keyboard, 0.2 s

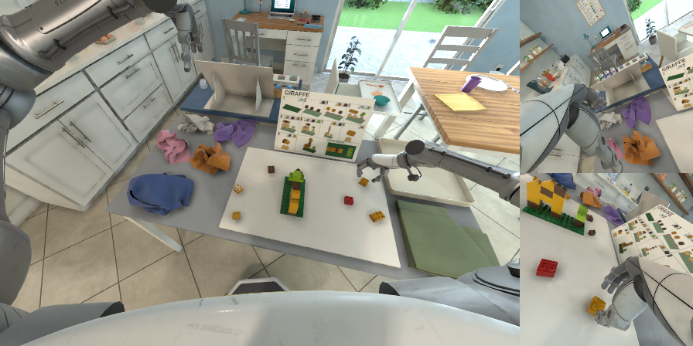R 477 662 466, 0 100 -1, -77 0 64, 43, tips 14 22 134, 26 80 135, 7 80 135, -11 44 72. L -180 209 548, 0 100 0, 6 0 -100, 104, tips 9 10 133, 25 -112 135, 6 -113 135, -11 -113 131. Base. Camera 724, 0 81 59, 100 0 0

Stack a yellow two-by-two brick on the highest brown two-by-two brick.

R> d3 f6 w1 e1 z3 L> a1
